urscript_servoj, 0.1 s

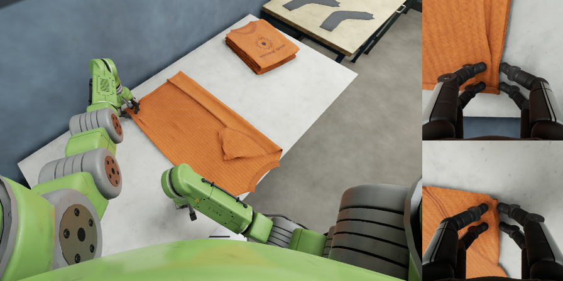R joints -62 -21 35 93 129 136 79, 231 82 20, 0 0 -100, -37 93 0, 13, tips 18 -14 147, 18 15 147, -18 18 146, -18 -16 147. L joints 19 46 8 29 150 99 85, 628 381 17, 1 0 -100, -70 71 -1, 20, tips 19 18 146, 18 -18 146, -18 -19 146, -18 19 146. Torso joints 745. Base. Head 0 63. Camera 96 1 772, 45 0 -89, 0 -100 0
servoj([-1.0826, -0.3685, 0.6029, 1.6262, 2.2484, 2.3678, 1.3852]) # right
rq_move(229) # right
set_thumb([0.018, -0.014, 0.147]) # right
set_index([0.018, 0.015, 0.147]) # right
set_middle([-0.018, 0.018, 0.146]) # right
set_ring([-0.018, -0.016, 0.147]) # right
servoj([0.3243, 0.7947, 0.1447, 0.5062, 2.6157, 1.7293, 1.4912]) # left
rq_move(215) # left
set_thumb([0.019, 0.018, 0.146]) # left
set_index([0.018, -0.018, 0.146]) # left
set_middle([-0.018, -0.019, 0.146]) # left
set_ring([-0.018, 0.019, 0.146]) # left
set_torso([0.745])
set_base([0.000, 0.000, 0.0000])
set_head([-0.0007, 1.1007])

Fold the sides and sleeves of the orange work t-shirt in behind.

servoj([-1.0785, -0.3710, 0.6029, 1.6278, 2.2490, 2.3667, 1.3819]) # right
rq_move(250) # right
set_thumb([0.018, -0.009, 0.147]) # right
set_index([0.018, 0.009, 0.147]) # right
set_middle([-0.018, 0.014, 0.146]) # right
set_ring([-0.018, -0.011, 0.147]) # right
servoj([0.3207, 0.8018, 0.1376, 0.4996, 2.6150, 1.7266, 1.4961]) # left
rq_move(229) # left
set_thumb([0.019, 0.014, 0.146]) # left
set_index([0.018, -0.014, 0.146]) # left
set_middle([-0.018, -0.016, 0.147]) # left
set_ring([-0.018, 0.015, 0.146]) # left
set_base([0.000, 0.000, 0.0001])
